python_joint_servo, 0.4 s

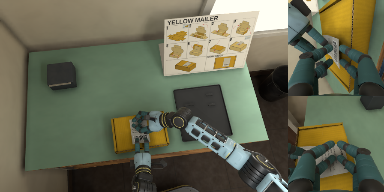R joints 43 3 -51 54 71 -46 35, 573 100 102, 25 73 -63, 96 -29 4, 4, tips 19 -10 131, 19 10 131, -19 10 130, -19 -9 130. L joints -8 19 -29 113 -11 -46 29, 488 105 100, 80 -19 -57, -56 13 -82, 11, tips 18 14 131, 19 -14 131, -19 -14 131, -19 16 131. Torso joints 795. Base. Camera 366 146 1104, 30 -10 -95, -28 -96 1
right.servo_j([0.750, 0.052, -0.884, 0.945, 1.243, -0.794, 0.616])
right.gripper.move(0.004)
right.move_thumb(0.019, -0.010, 0.131)
right.move_index(0.019, 0.010, 0.131)
right.move_middle(-0.019, 0.010, 0.130)
right.move_ring(-0.019, -0.009, 0.130)
left.servo_j([-0.140, 0.332, -0.513, 1.978, -0.199, -0.801, 0.510])
left.gripper.move(0.011)
left.move_thumb(0.018, 0.014, 0.131)
left.move_index(0.019, -0.014, 0.131)
left.move_middle(-0.019, -0.014, 0.131)
left.move_ring(-0.019, 0.016, 0.131)
torso.move(0.795)
base.move(0.000, 0.000, 0.000)

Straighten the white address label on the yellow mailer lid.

right.servo_j([0.753, 0.029, -0.879, 0.887, 1.259, -0.783, 0.571])
right.move_thumb(0.019, -0.011, 0.131)
right.move_middle(-0.019, 0.015, 0.132)
right.move_ring(-0.019, -0.019, 0.134)
left.servo_j([-0.150, 0.337, -0.510, 1.987, -0.200, -0.802, 0.512])
left.gripper.move(0.012)
left.move_thumb(0.019, 0.015, 0.132)
left.move_middle(-0.019, -0.014, 0.132)
left.move_ring(-0.019, 0.014, 0.131)
torso.move(0.794)
